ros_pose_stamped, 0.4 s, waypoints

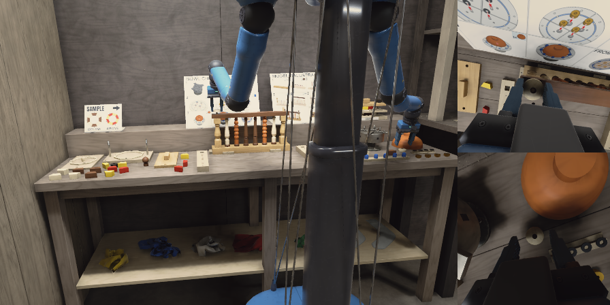R 477 -644 47, 30 -6 -95, -18 -98 0, 57. L 632 330 244, 31 0 -95, 0 -100 0, 38. Base. Camera -1044 427 478, 96 -9 -27, -10 -99 -3
right_pose: {position: {x: 0.4765, y: -0.6436, z: 0.0475}, orientation: {x: 0.984, y: -0.090, z: 0.156, w: 0.016}}
right_gripper: {position: 0.0569}
left_pose: {position: {x: 0.6322, y: 0.3298, z: 0.2437}, orientation: {x: -0.988, y: 0.000, z: -0.157, w: 0.001}}
left_gripper: {position: 0.0378}
base: {forward: 0.0000, left: 0.0000, turn_left: 0.000}

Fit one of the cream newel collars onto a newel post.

right_pose: {position: {x: 0.4767, y: -0.6436, z: 0.0474}, orientation: {x: 0.983, y: -0.090, z: 0.156, w: 0.016}}
left_pose: {position: {x: 0.6320, y: 0.3302, z: 0.2351}, orientation: {x: -0.988, y: 0.000, z: -0.158, w: 0.001}}
left_gripper: {position: 0.0279}
